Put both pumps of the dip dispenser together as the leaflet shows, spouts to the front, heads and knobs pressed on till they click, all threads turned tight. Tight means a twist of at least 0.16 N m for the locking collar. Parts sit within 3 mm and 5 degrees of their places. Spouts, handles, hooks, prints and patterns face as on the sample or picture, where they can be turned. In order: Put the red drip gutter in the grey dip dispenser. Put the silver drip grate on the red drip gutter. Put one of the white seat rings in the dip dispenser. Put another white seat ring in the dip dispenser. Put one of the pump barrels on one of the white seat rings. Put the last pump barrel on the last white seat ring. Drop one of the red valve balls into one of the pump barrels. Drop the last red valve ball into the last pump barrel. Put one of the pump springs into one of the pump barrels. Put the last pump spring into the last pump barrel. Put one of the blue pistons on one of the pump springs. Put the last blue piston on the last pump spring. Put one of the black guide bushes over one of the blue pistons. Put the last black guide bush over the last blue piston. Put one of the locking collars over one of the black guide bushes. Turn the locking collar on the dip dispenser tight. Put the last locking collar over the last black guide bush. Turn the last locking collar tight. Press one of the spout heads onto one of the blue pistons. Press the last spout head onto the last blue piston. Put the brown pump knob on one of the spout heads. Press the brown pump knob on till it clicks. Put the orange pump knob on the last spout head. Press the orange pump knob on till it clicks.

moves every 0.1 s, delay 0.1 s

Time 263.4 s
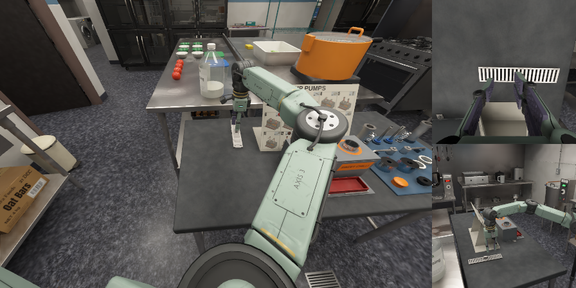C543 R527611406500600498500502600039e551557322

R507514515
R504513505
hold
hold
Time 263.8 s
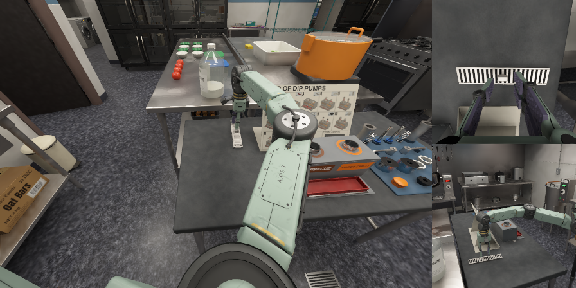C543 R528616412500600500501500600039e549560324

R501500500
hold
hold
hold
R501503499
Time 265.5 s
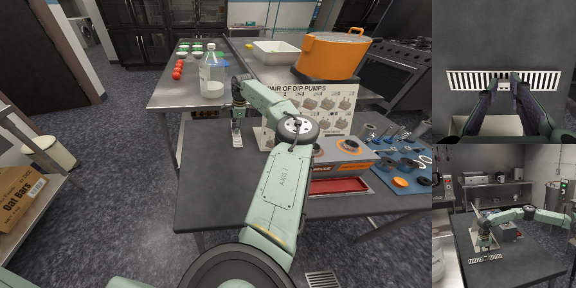C543 R529623411500600500501500600023e551563323

R500498499
R499491498
R495482496500498500500
R483473486500492500500
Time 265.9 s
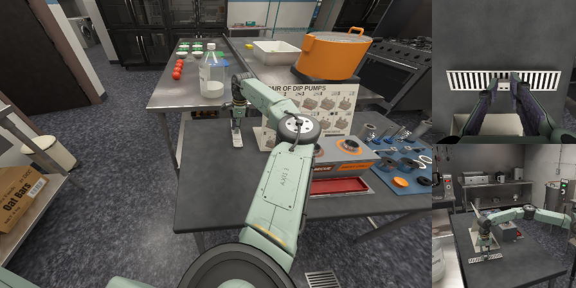C543 R528620410500600500500500600023e551561323

R471468474500486500500
R463469466499481500500
R459472462499479501500
R455476461499478501500
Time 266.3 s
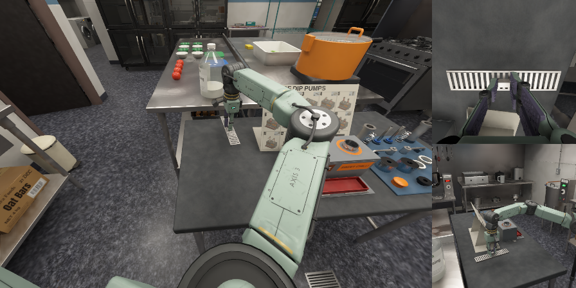C543 R511606395500600501471499596023e556553317

R455478460499478500500
R454480459499477500500
R453481458499477500500
R453482458499477501500
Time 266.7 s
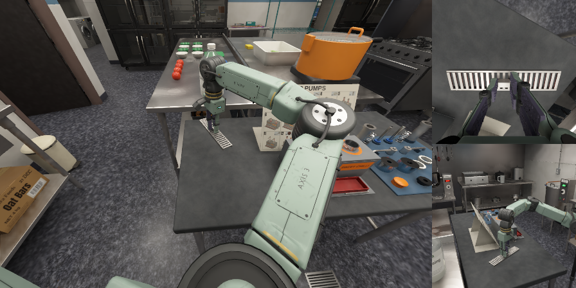C543 R494599381501600501445500584023e556547315

R453483458499477501500
R453485458499477500500
R453485459499477500500e484489506
R453485458499476500500
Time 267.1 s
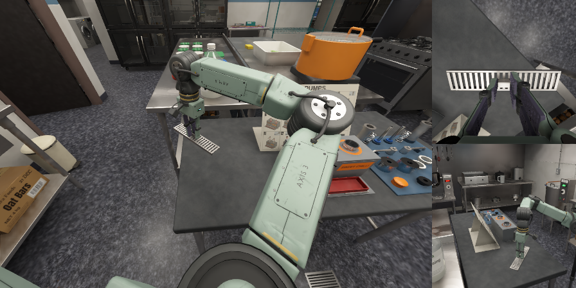C543 R475593364500600500421500561023e551543317

R453486458499476501500
R453488458500477501500
R452488458500477500500
R453489458499477500500
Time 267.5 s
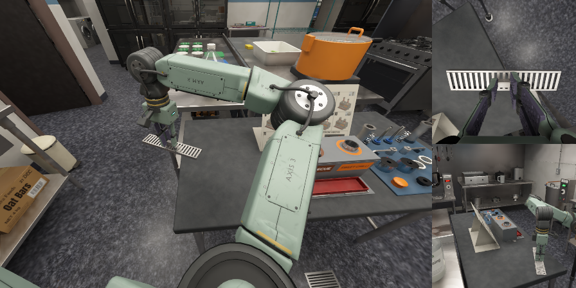C543 R452587344500600500403500526023e540540321

R453491459499477500500
R458494463500479501500
R463497467500482501500
R475500477500487500500e476506509
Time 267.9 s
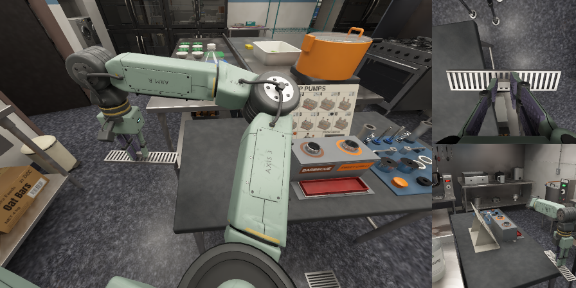C543 R437585330500600500400500500023e526539326

R485503486499492500500e483514510
R493503495e492513507
R498501499e498506503
hold
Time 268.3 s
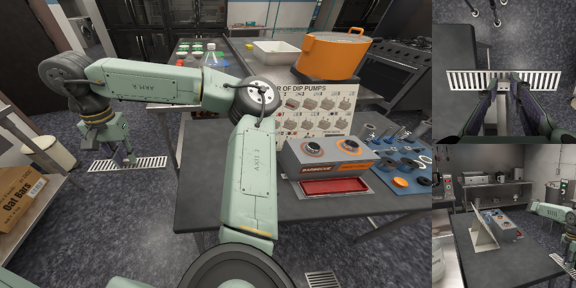C543 R432586327500600500400500493023e521543329

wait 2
B500499500
B501496500
B502493500
B503491500
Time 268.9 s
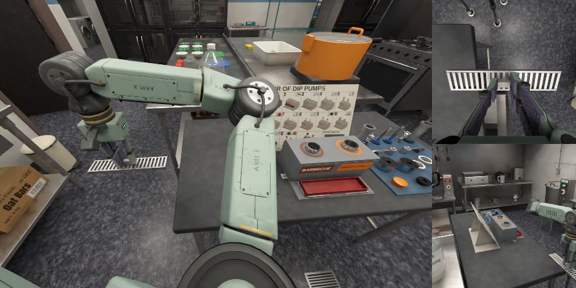C543 R432586327500600500400500493023e521543329

B504488500
B505485500
B506483500
B506481500
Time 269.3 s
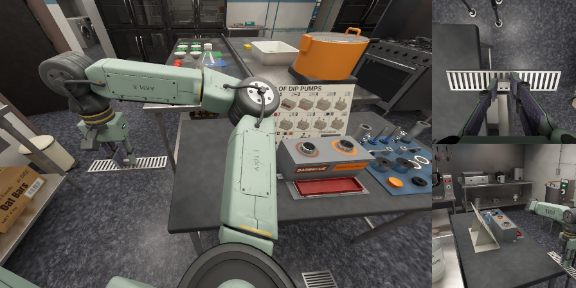C543 R432586327500600500400500493023e522543329

B507478500
B508475499
B509473499
B509471500
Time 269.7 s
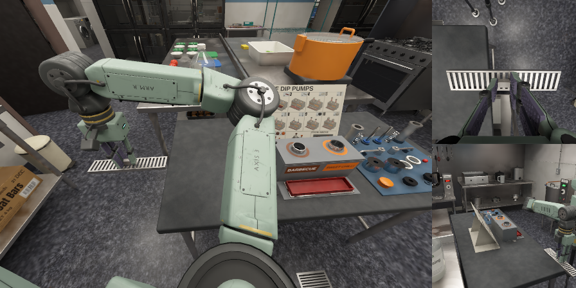C543 R432586327500600500400500493023e521543329

B510469500
B510467500
B511465500
B512463500
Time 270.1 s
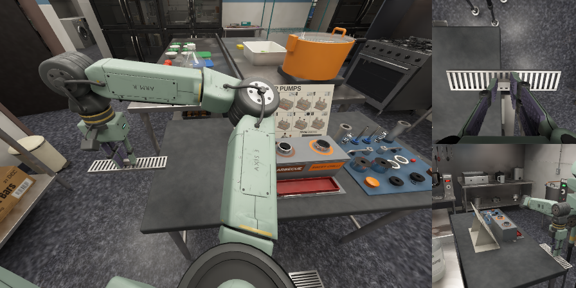C543 R432586327500600500400500493023e523543329

B513462499
B513459499
B513459500
B513458500
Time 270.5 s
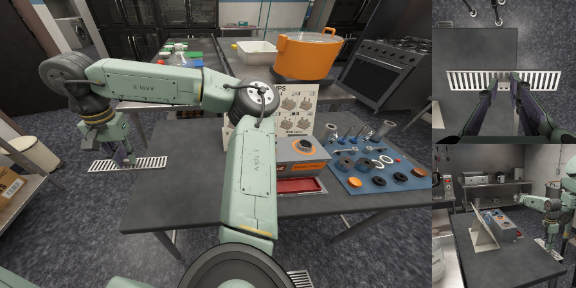C543 R432586327500600500400500493023e521543329

B514457500
B515455499
B515454499
B515453500
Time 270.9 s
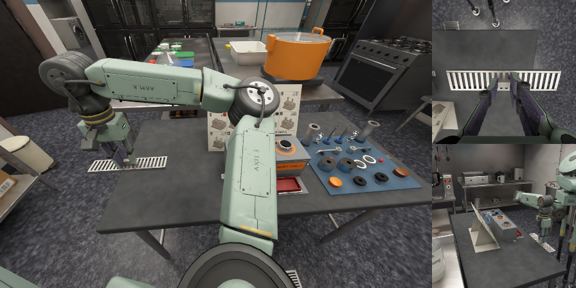C543 R432586327500600500400500493023e523543329

B515452500
B515453500
B515454499
B515454499
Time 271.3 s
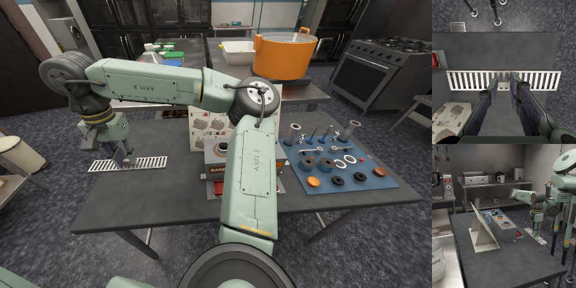C543 R432586327500600500400500493023e521543329

B515453500
B514453500
B515453500
B515455499
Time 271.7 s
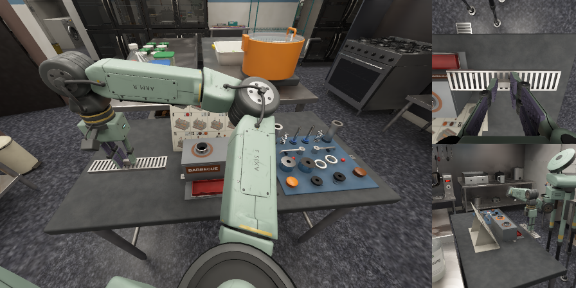C543 R432586327500600500400500493023e523543329

B515454499
B514455500
B514457500
B514457500
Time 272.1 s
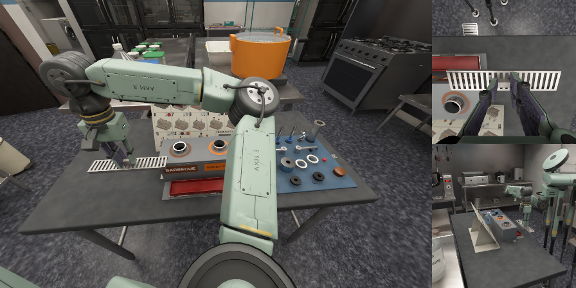C543 R432586327500600500400500493023e523543329

B513459499
B512461500
B512462500
B512463500
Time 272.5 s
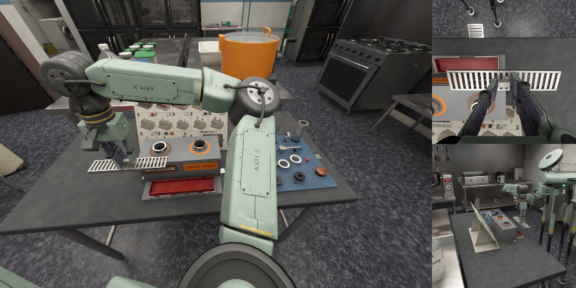C543 R432586327500600500400500493023e523543329

B511465499
B510468499
B510469500
B509472500
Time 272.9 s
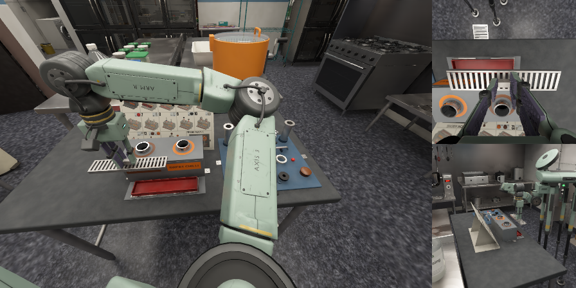C543 R432586327500600500400500493023e523543329

B508474500
B508476500
B507479500
B506481500
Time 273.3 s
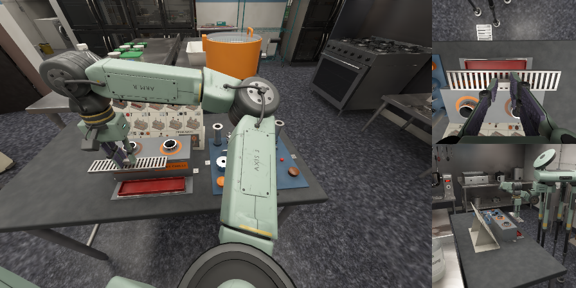C543 R432586327500600500400500493023e521543329

B505484500
B504486500
B504489499
B503491500
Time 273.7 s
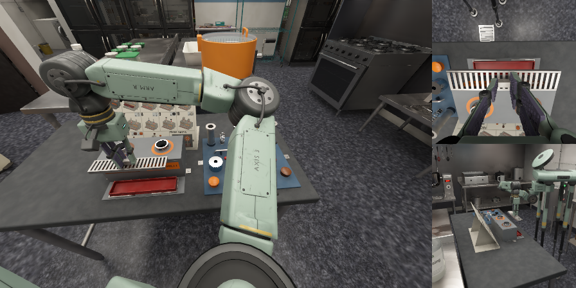C543 R432586327500600500400500493023e522543329

B502494500
hold
hold
hold
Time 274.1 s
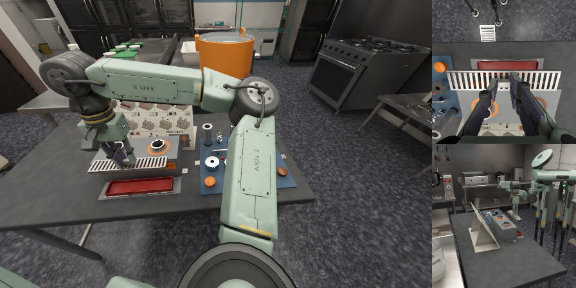C543 R432586327500600500400500493023e521543329

R500494500
R500491500
R498500501
R496516501
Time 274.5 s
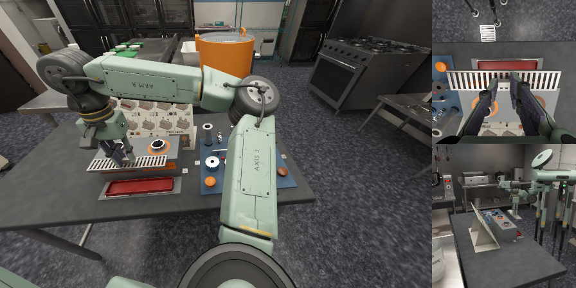C543 R432584327500600500400500493023e520542329

R495534502500499500500
R495546503
R495549503
R495545503
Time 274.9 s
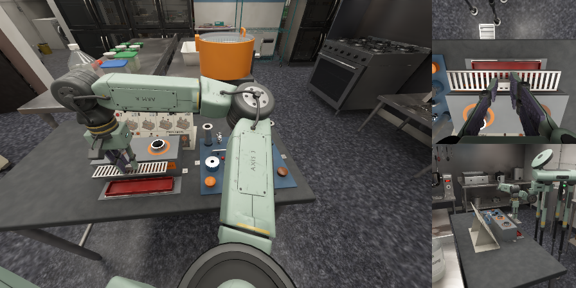C543 R430602328500600500400500492023e520550332

R496534501
R498524500500499500500
R499514500
R500510500
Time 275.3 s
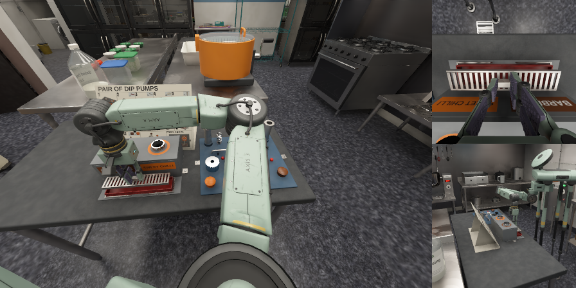C543 R429613328500600500400500492023e519555333

hold
hold
R500499500
hold
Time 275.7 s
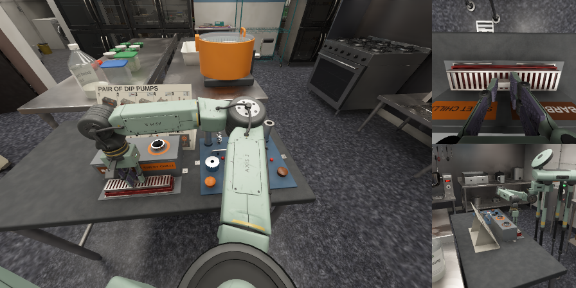C543 R429615328500600500400500492023e519556334

R500500500
R500503501
R500506501
R500508501
R500508500
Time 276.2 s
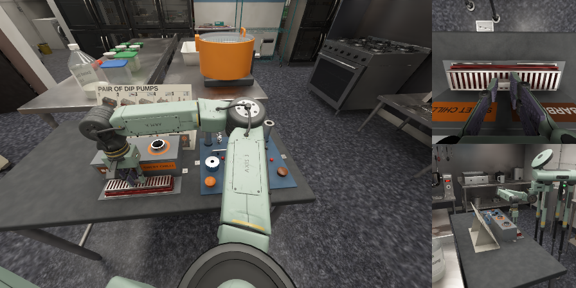C543 R429617329500600500400500492023e519557334

R500507500
R500507500
R500506500
R500506500
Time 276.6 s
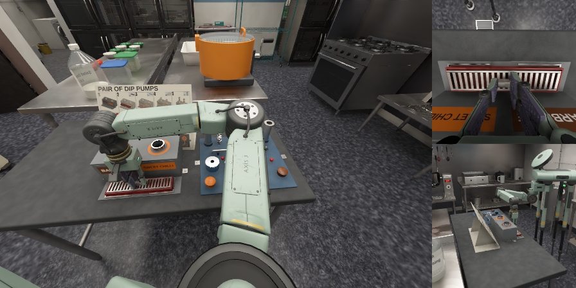C543 R429620329500600500400500492023e519559334

hold
hold
hold
R500501500500500500512
hold
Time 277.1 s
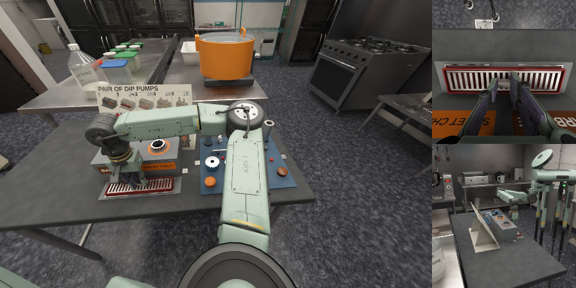C543 R429621329500600500400500492023e519559334

hold
hold
hold
hold
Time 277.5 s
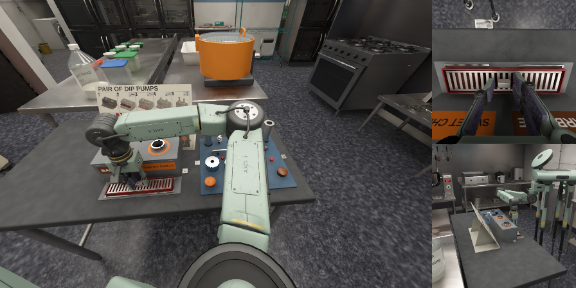C543 R429621329500600500400500492036e519559334

R500496500
R500487500
R500472500
R500455500
R506446501500503500500
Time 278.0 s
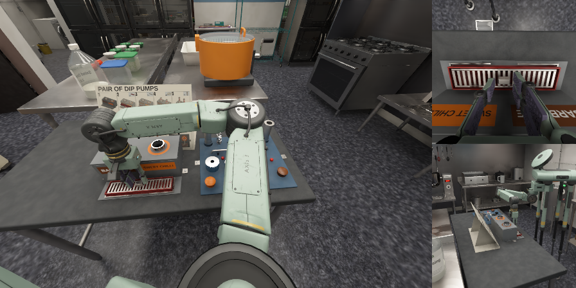C543 R429613329500600500400500491035e519554333

R516443504500507500500
R530453508500513500527
R545465512500519499500
R555482514500523499500
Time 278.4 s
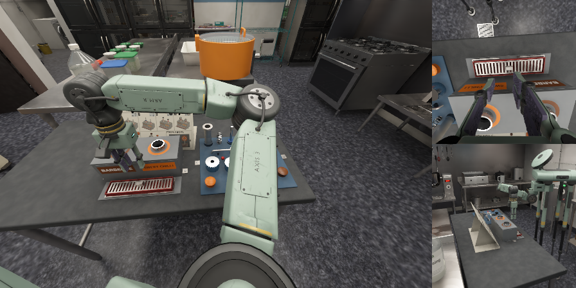C543 R441590332500600500400500509039e530544327

R560493516500525500500
R561500516499526500500
R561505517499527499500
R560510516500526499500
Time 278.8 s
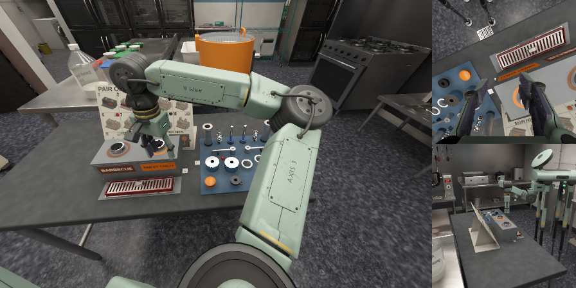C543 R463589337499600500409499541062e552545316

R560514516500525499500
R560516516500525499500
R559517515500525499500
R557518515500525500500
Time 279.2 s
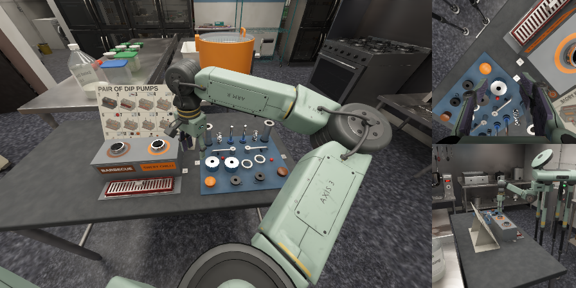C543 R488595344500600500430500571062e570549303

R558520515500525500500
R558523516500525499500
R556524515500524499500
R553525514500522499500
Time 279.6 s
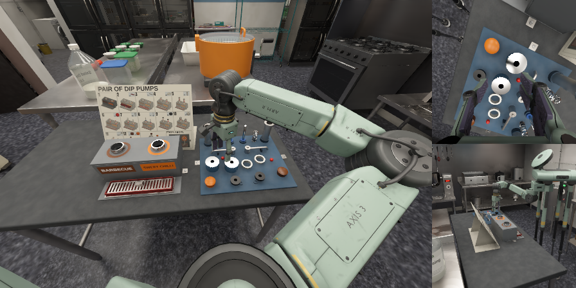C543 R512603350500600500460500592062e581554289

R552526514500521499500
R543525512501518499500
R529522508501513500500
R516518504500507500500
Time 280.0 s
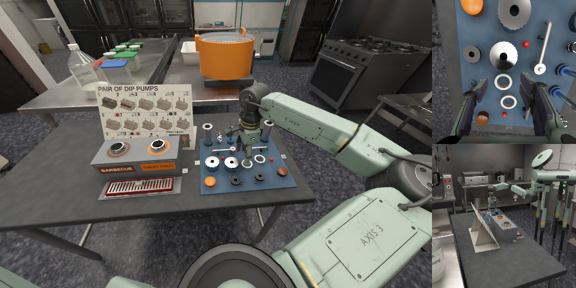C543 R532614355500600500488500599062e586559282

R506513502
R501509500
R499504500501500499500
hold
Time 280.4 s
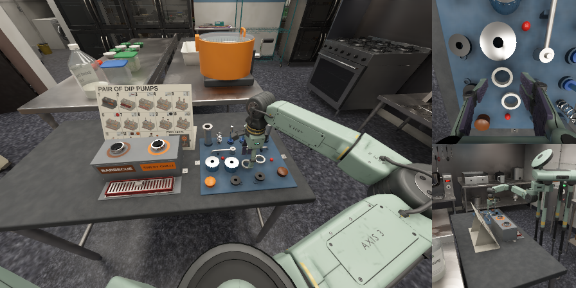C543 R535619355500600500492500600062e587561281

hold
hold
R499504498
R498509496
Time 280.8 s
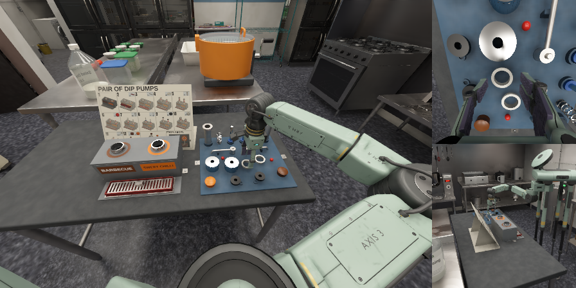C543 R535620355501600500492500600062e587561281

R498511496
R499510498500500500474
hold
hold
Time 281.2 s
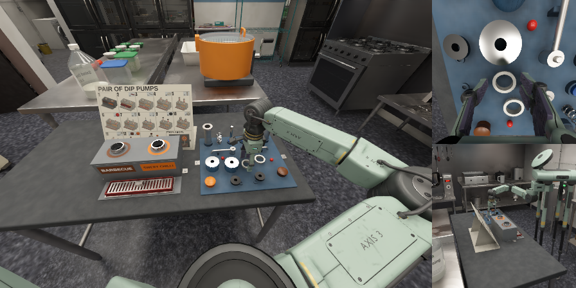C543 R534624354501600500492500600055e587563281

R500500500
hold
hold
hold
